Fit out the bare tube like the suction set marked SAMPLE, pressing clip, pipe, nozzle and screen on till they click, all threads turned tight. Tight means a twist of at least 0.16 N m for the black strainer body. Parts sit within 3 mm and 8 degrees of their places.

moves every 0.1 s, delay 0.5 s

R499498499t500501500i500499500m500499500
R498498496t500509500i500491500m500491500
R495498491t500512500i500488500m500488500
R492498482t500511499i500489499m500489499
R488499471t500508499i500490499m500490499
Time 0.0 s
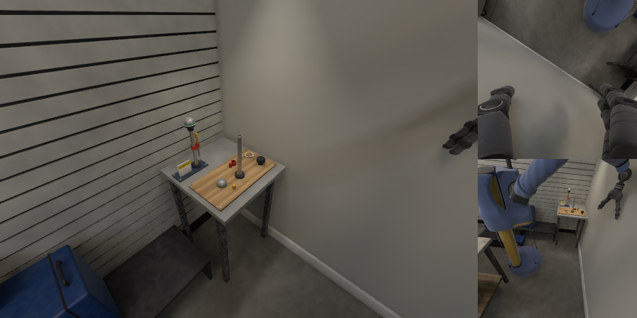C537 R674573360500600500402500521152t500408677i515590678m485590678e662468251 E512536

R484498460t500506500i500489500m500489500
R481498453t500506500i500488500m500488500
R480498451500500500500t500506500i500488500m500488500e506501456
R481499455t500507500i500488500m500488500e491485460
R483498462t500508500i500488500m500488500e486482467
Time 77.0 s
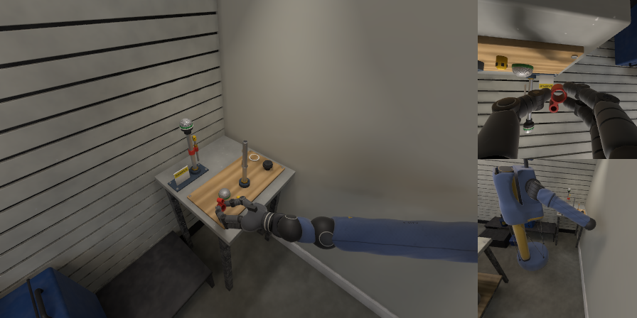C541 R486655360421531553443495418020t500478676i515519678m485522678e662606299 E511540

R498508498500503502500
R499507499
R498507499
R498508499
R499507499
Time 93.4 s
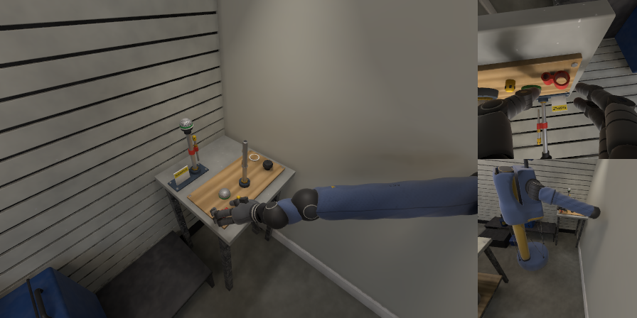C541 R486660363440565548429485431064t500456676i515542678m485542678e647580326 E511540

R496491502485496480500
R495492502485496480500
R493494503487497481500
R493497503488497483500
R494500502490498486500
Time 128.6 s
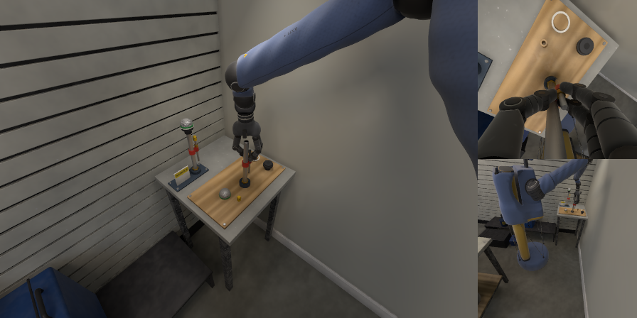C541 R511632412508600499598492480000t500489674i515513677m485510677e573491346 E511540

R499491498
R499491498t500510496i500490497m500492497
Rt500512495i500489496m500491496
hold
hold
R499503500
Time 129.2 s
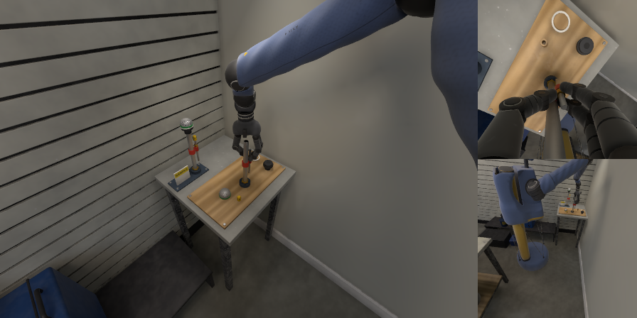C541 R511630411508600498598492481001t500489675i515513677m485510677e574490344 E511540

R499507499t500509497i500491497m500493497
R499506499t500503499i500497499m500498499
Rt500499500i500501500m500501500
Rt500498500i500502500m500502500
Rt500497500i500503500m500503500
Rt500496500i500505500m500505500
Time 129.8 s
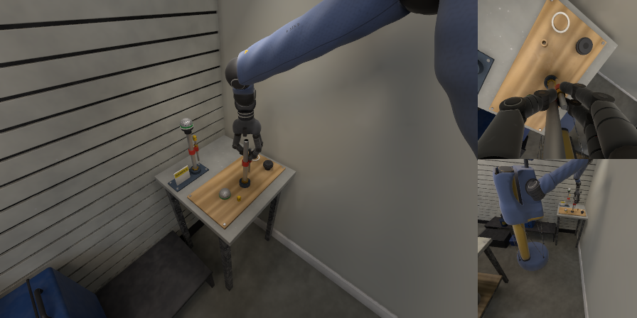C541 R511630411508600498598492480000t500489675i515513678m485510677e574490344 E511540

Rt500492500i500508500m500511500
Rt500492501i500508500m500512501
Rt500493501i500503500m500507501
Rt500497501m500502501
Rm500499500
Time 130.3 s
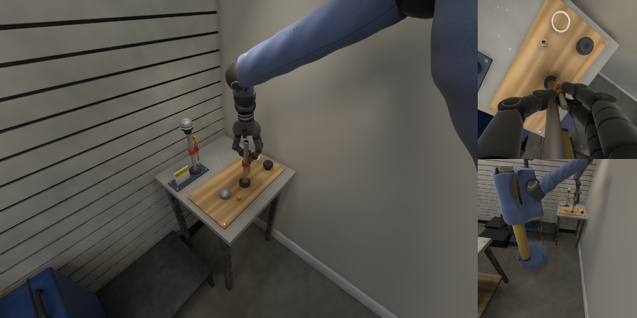C541 R511632411508600498598492480007t500485675i515517678m485513677e574491345 E511540

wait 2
R498493499
R498486499
R499475499
R500465499
R499455499
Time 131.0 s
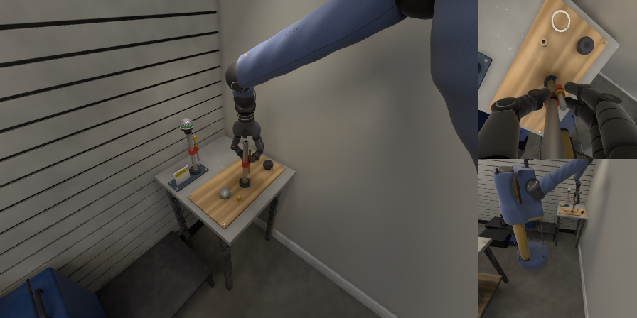C541 R511632411508600498598492480023t500477677i515522678m485522678e574491345 E511540

R498452499t500496500i500503500m500504500
R498457500
R499464499m500503500e493481489
R498471496499499500500
R495477490499497500500
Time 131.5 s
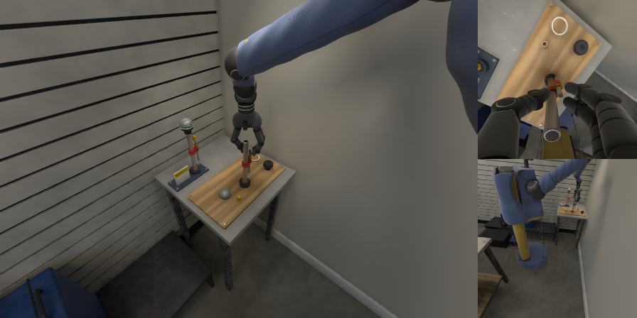C541 R511620411508600498598492480023t500477677i515522678m485522678e575486342 E511540

R491485478500494500500
R487492467500491500500
R484505461500488500500
R484520460500486500500
R486536465499484500500
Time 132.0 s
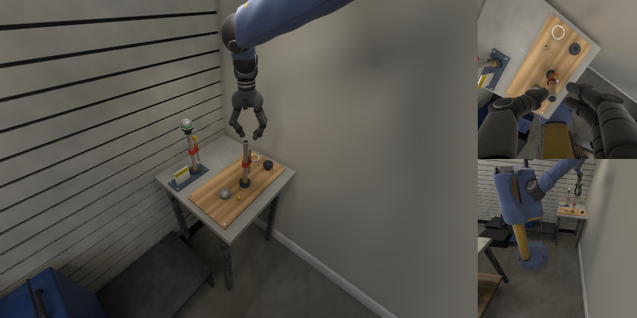C541 R510601410508600498598492481030t500473677i515525678m485525678e574474335 E511540

R488545471499483501500
R491550478499482501500e496521515
R493552482500482501500e493523516
R494552487501482501500e492526518
R495553490501483501500e492529520
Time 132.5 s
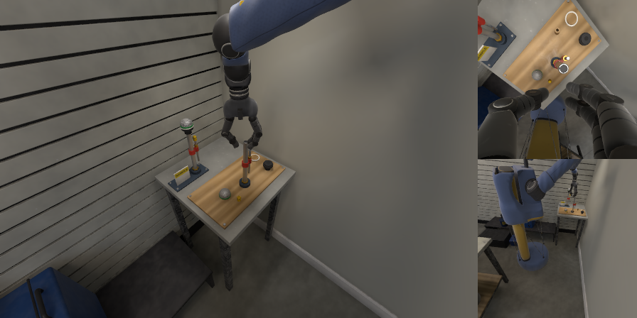C541 R503607391508600500600492505030t500473677i515525678m485525678e576470332 E511540

R497549493500485500500
R498545495500488500500
R499536497501491500500
R499528498501494500500
R499518499501496500500
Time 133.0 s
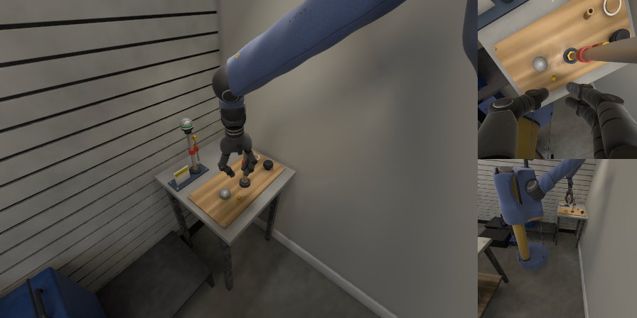C541 R500635383507600502593493537030t500473677i515525678m485525678e572481340 E511540

R499510499e506516507
R499504499
hold
R499499499500500500500
hold
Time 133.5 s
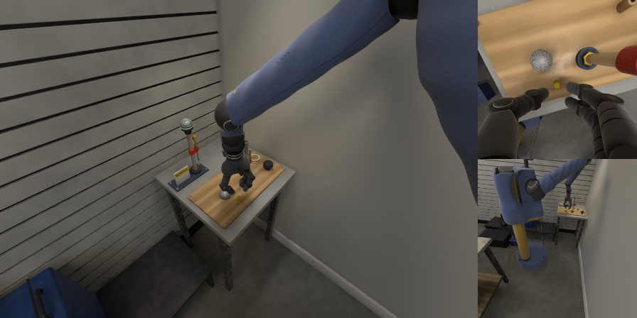C541 R500652382507600503586493550030t500473677i515525678m485525678e569491346 E511540

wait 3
R499502499
R499506499
R499514499
R499519499
R499519498
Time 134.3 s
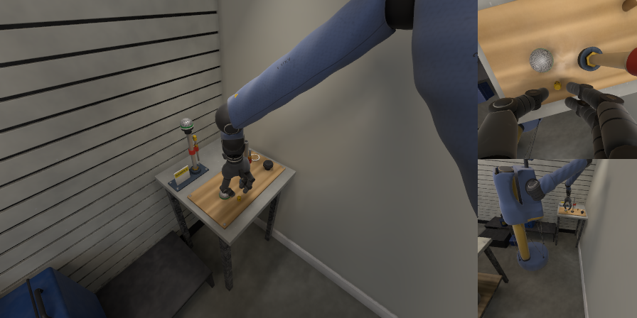C541 R500654382506600504586493551030t500473677i515525678m485525678e570495347 E511540

R499516499t500504500i500497500m500496500
R498511499t500502500i500499500m500498500
R498506499t500506498i500496499m500496499
R499502499t500501500i500500501m500499500
Rt500504499i500497499m500497499
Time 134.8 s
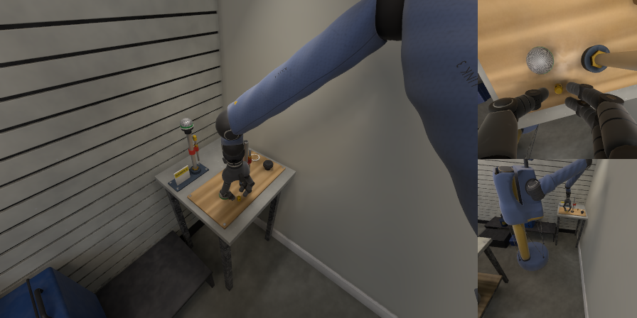C541 R500661382506600503586493551030t500473677i515525678m485525678e569499349 E511540

Rt500500501i500499501m500499501
Rt500502500i500498500m500498500
Rt500501501i500498501
Rt500504500i500495500m500495500
Rt500504500i500495500
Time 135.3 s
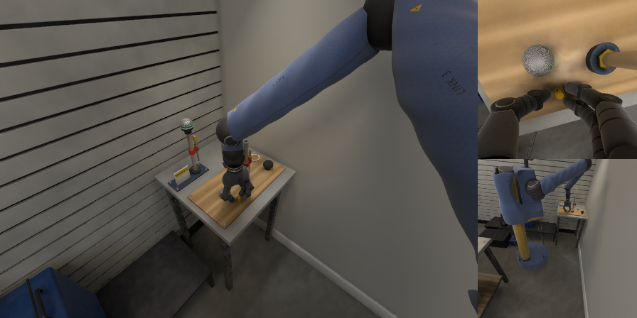C541 R500665381506600504586493551020t500478676i515522677m485521678e568504351 E511540

Rt500505500i500495500m500496500
Rt500504500i500495500m500495500
Rt500504500i500495500m500495500
Rt500499500i500494500m500495500
Rt500501499i500498499m500499499
Rt500506498i500496498m500497499
Rt500511496i500494497m500495498
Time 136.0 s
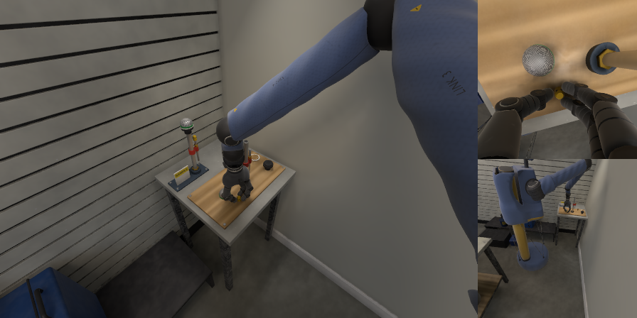C541 R500665381506600504586493551010t500483676i515516678m485516678e569504351 E511540

Rt500512496i500493497m500493498
Ri500492497m500492497
Ri500491496
Ri500490496
Rm500495498
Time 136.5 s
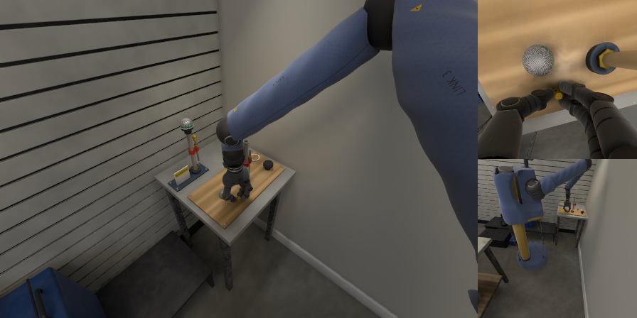C541 R500665381506600504586493551006t500485676i515513678m485513678e569504351 E511540

hold
hold
R499494499
R499488500t500506497i500492497m500498499
R499477500500502500500
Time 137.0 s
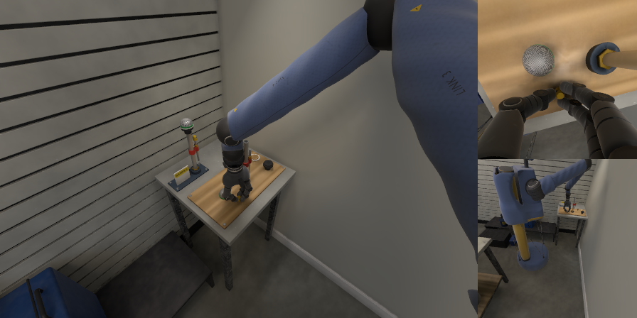C541 R500665381506600504586493551002t500487676i515513678m485510677e569504351 E511540

R499468500500505500500
R500457501500508500500e509475488
R500451501500510500500t500507497e510471485
R500446503499512500500t500508497i500491497m500497499e510471484
R501446505499514500500t500509496i500490496m500496498e511473484
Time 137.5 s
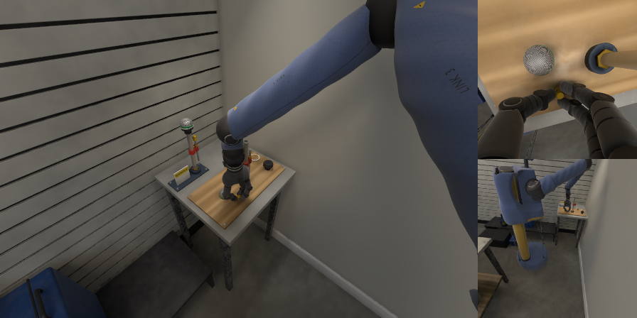C541 R500663381506600504586493551003t500486676i515513678m485511677e569502351 E511540

R502446508499515500500t500510496e510474484
R502447510500515500500
R504448512500515500500
R505449515499515499500
R507451520499515499500
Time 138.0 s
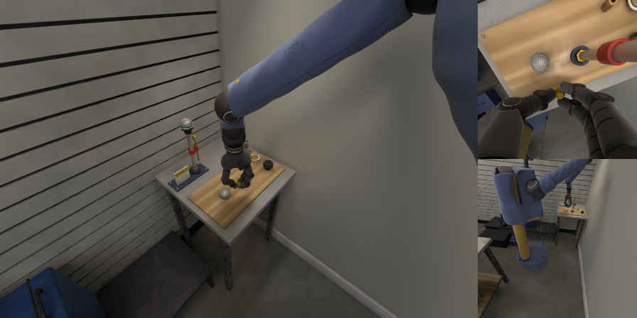C541 R500641382506600503592493538003t500486676i515513678m485511677e574488344 E511540

R508455525499515499500
R510463530500513499500
R512475533500511499500e493497499
R512490533500509499500e492505505
R511502530500508500500e493511510
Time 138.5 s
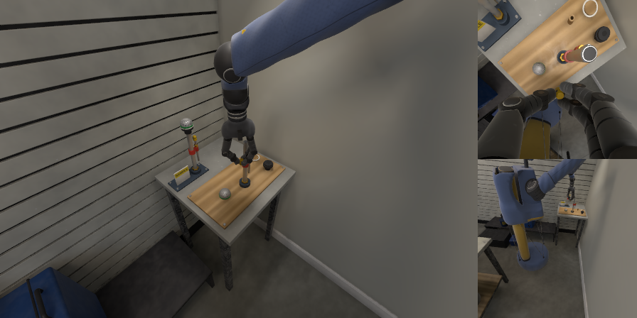C541 R502614388506600501599494511003t500487676i515513678m485511677e579475335 E511540

R508512522500506500500e495515512
R505516514501505499500
R502514506
R499509501
R498504499501501500500
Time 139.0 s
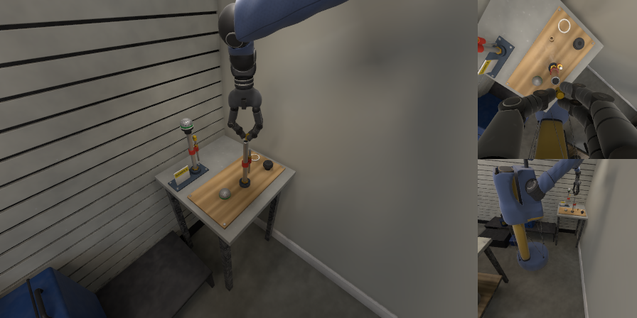C541 R509598405506600498599493487003t500487676i515513678m485511677e577473334 E511540

hold
hold
hold
hold
hold
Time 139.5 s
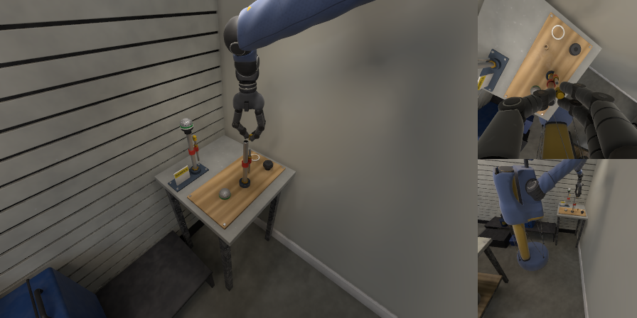C541 R511605411507600498598493481003t500487676i515513678m485511677e577477336 E511540

hold
R499504499
R499510499
R498518499499500499500
R498523499
R497521499
R499515499i500489495m500496499
R499511499
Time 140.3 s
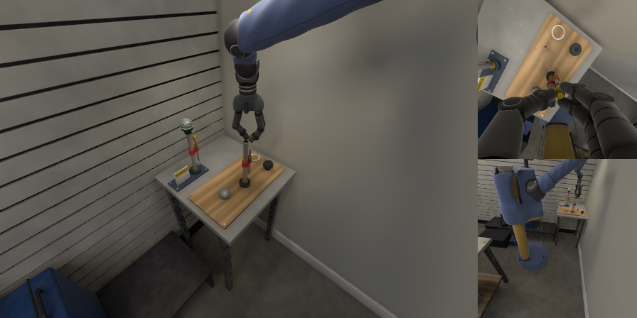C541 R511607411507600499598493480003t500487676i515513678m485511677e577478337 E511540

R499511499
R499510499
R499510499
R499510499
R499510499
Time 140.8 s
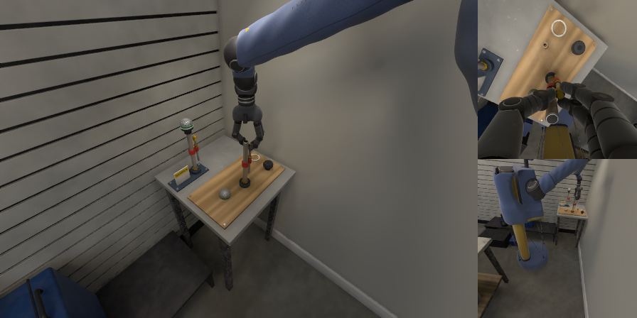C541 R511617411508600498598492480003t500487676i515513678m485511677e576484341 E511540

R499507499
hold
Ri500491498m500494498
hold
hold
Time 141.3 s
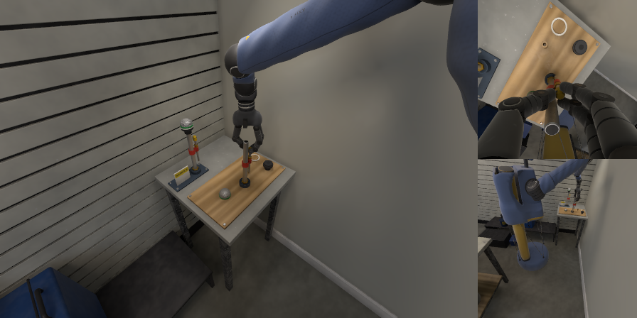C541 R511621411508600498598492480002t500487675i515513677m485511677e576487343 E511540

R498501498
R498497498
R499494498
R499492499
R499493499
hold
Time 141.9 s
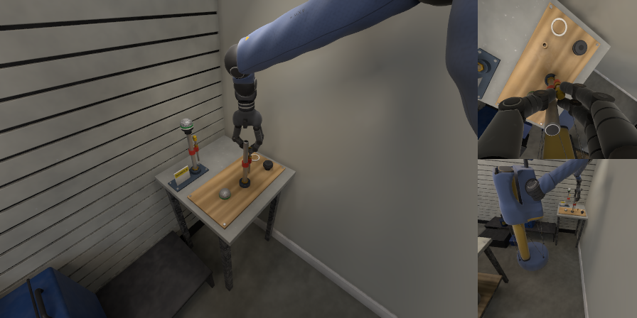C541 R511621412508600498598492480002t500487675i515513678m485511677e576487343 E511540

hold
hold
R499503499
R499507499t500507497i500493497m500496498
R499506499t500502499i500498499m500499499
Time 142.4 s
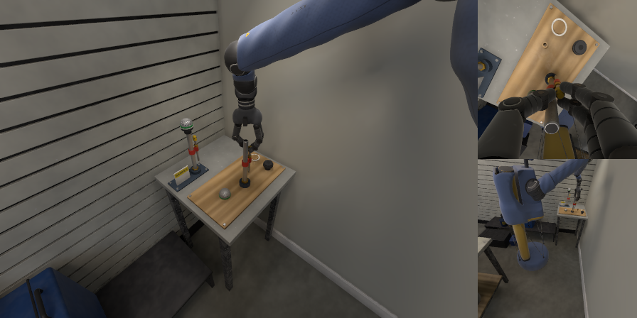C541 R511619411508600498598492480003t500487676i515513678m485511677e576485342 E511540

Rt500499500i500501500m500501500
Rt500498500i500502500m500502500
Rt500497500i500503500m500504500
Rt500496500i500505500m500505500
Rt500491500i500510500m500512501
Rt500493501i500509501m500513502
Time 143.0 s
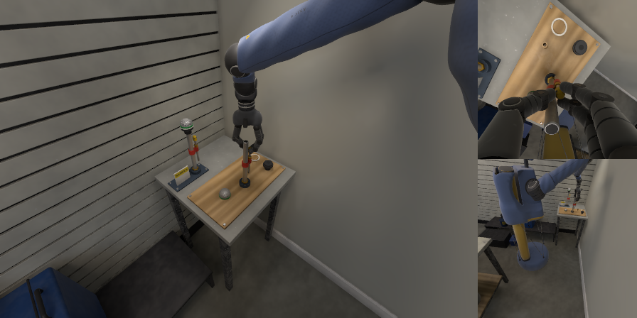C541 R511621411508600498598492480004t500486676i515514678m485511677e576486342 E511540

Ri500505500m500507501
Ri500501500
Ri500499500m500499500
hold
Ri500499500
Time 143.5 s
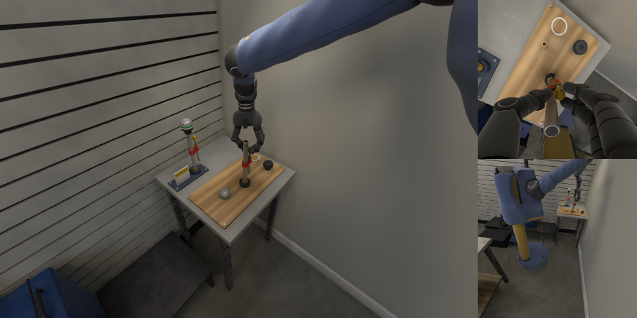C541 R511621411508600498598492480022t500477676i515523678m485521677e576487342 E511540

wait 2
R499494499
R499488499
R499478499
R498469499
R498465500
R499467499t500496500i500504500m500504500e493483490
R500474500t500487500i500512500m500512500
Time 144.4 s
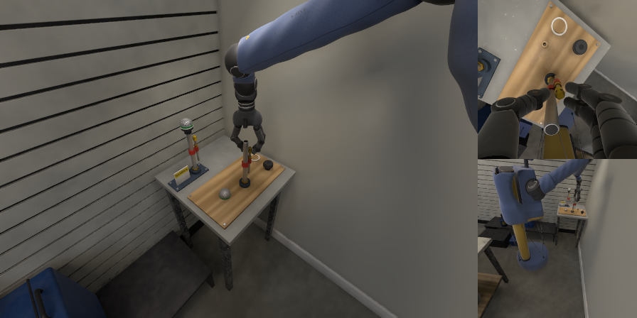C541 R511619411507600498598492480024t500476677i515523678m485523678e577486342 E511540

R501481501t500481500i500519500m500519500
R506491506500499500500
R512501511
R519513516500499501500
R524522519500498501500
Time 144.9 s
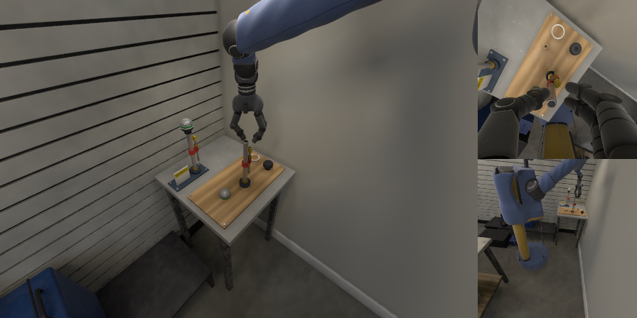C541 R511605411507600498598492480028t500474677i515525678m485525678e576478337 E511540

R528529522501498501500
R527534522501498502500e519533516
R526538521501497502500e524541518
R525542519501497502500e522542517
R522543517501497502500e521546517
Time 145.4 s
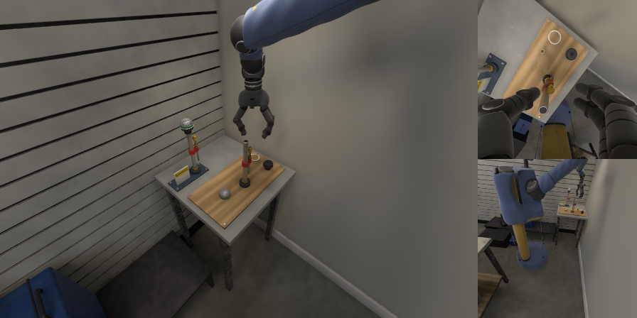C541 R518605417506600498598493482063t500457677i515542678m485542678e578477337 E511540

R518544514501497502500e519545515
R513542510502498501500e512538512
R509538507502498501500
R505530503
R502524502e505526507
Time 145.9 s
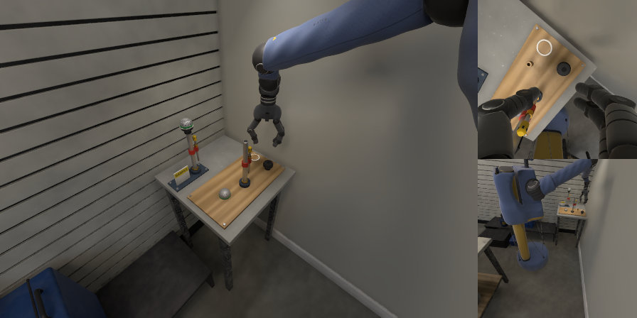C541 R532625428503600498599497487063t500457677i515543678m485542678e587493344 E511540

R500516501e506524506
R500510499e506519504
R499503499
R499501498500499500500
hold
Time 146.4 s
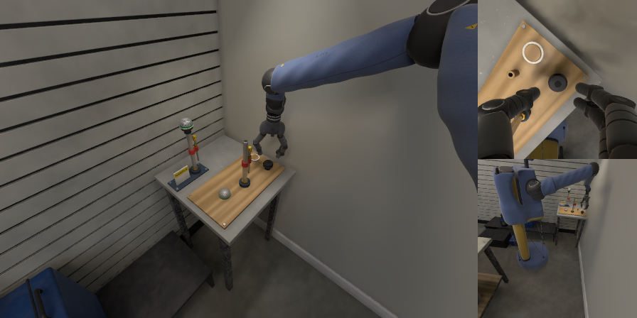C541 R537645433500600499600500490063t500456677i515543678m485542678e593511349 E511540

hold
hold
hold
hold
R499502499
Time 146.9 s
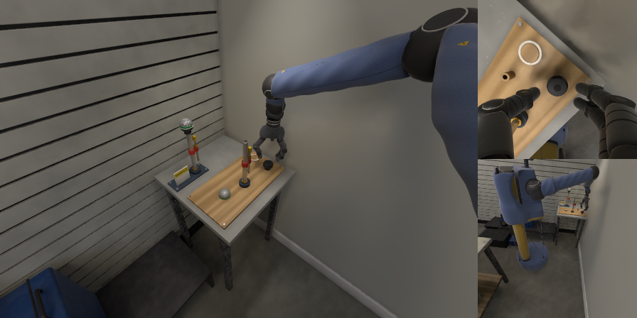C541 R538650433500600500600500491063t500456677i515543678m485542678e596517351 E511540

R498507499
R498515499
R498521498
R498522498
R498519499t500503500i500497500m500497500
R499512500t500504499
R499508499t500503500i500497500
Rt500505499i500496499m500496499
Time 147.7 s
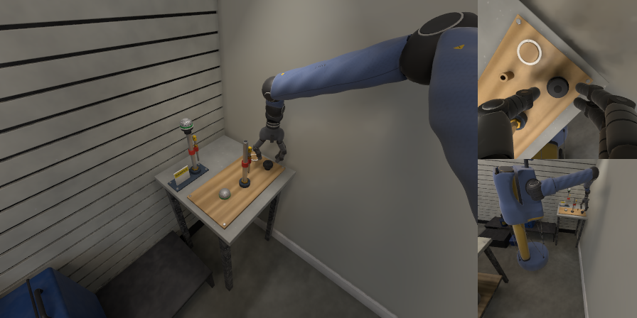C541 R537653433500600500600500491063t500456677i515543678m485542678e595520351 E511540

Rt500500501i500499500m500499500
Rt500503500i500496500m500497500
Rt500504500i500495500m500496500
Rt500505500m500496500
Rt500505500i500495500m500496500
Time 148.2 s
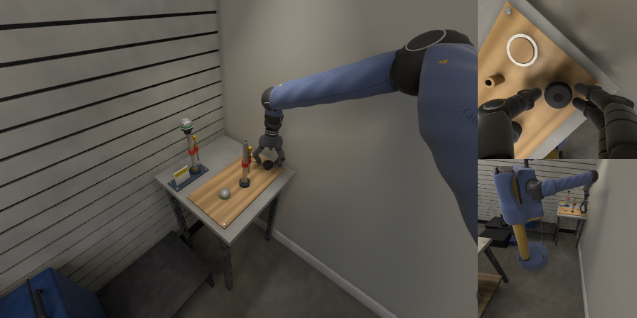C541 R537663432500600499600500491057t500460676i515540678m485540678e595526353 E511540

Rt500505500i500495500m500496500
Rt500499500i500501500m500496500
Rt500503499i500498499m500499500
Rt500509497i500494498m500495499
Rt500515496i500490498m500492498
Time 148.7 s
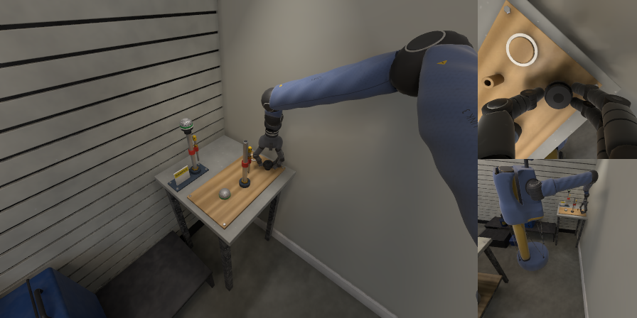C541 R537663432500600500600500491047t500465677i515534678m485535678e595526353 E511540

Rt500515496i500489498m500490498
hold
hold
R499493499
R499486499
R498474499501497500500
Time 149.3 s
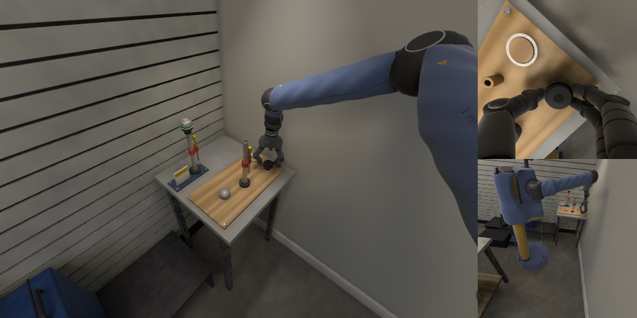C541 R537663432500600500600500491043t500468676i515533678m485533678e595526353 E511540

R498464498500493500500
R496452496500488500500
R494446495500485500500
R491443492500483499500
R488444490499481499500
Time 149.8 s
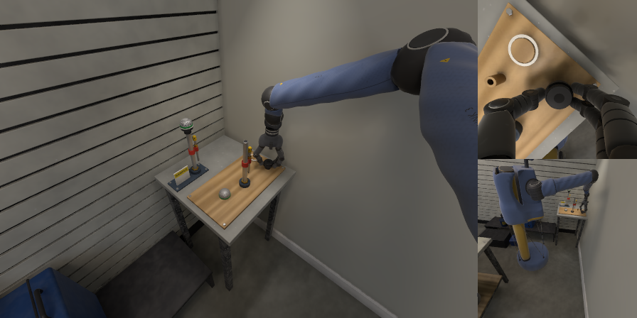C541 R537660432500600500600500491043t500468676i515533678m485533678e595524352 E511540

R484445487499480499500
R482447484499480500500
R478449481499479500500
R475451478499479500500
R471455475499480499500
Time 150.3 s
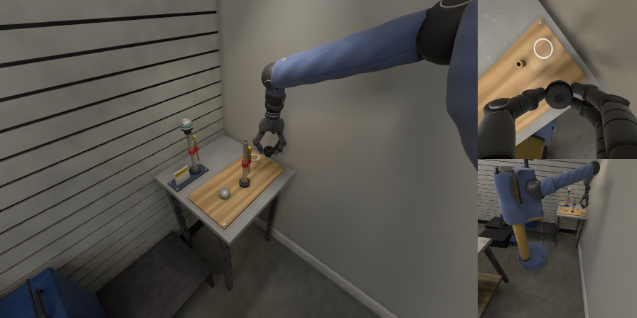C541 R535637430500600501599500513043t500468676i515533678m485533678e595506347 E511540

R470458474499481499500
R470465474499484500500e482472486
R471471475499487500500e485478488
R475478478499490500500
R479484482499492500500
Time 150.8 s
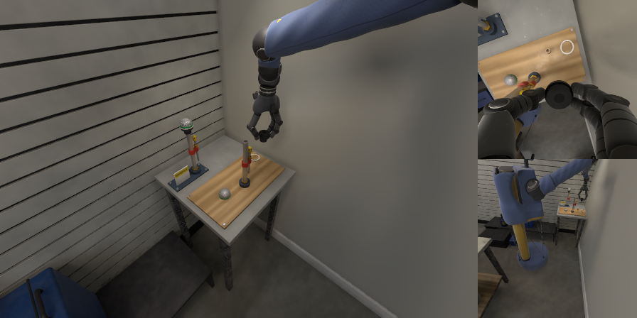C541 R525609422500600501587500548043t500468676i515533678m485533678e590485339 E511540

R486490488
R491494492499498500500
R495497495
hold
hold
